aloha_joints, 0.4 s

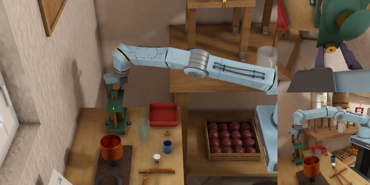R joints 5 74 -35 31 8 82 -162, 796 -175 167, 17 -10 -98, 89 45 10, 40. Torso joints 582. Camera 545 1181 1224, 10 -78 -62, -100 -7 -6
[0.080, 1.284, -0.606, 0.547, 0.145, 1.434, -2.821, 0.55, 0.582]

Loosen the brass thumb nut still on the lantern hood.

[0.056, 1.301, -0.739, 0.557, 0.339, 1.498, -2.082, 0.55, 0.583]
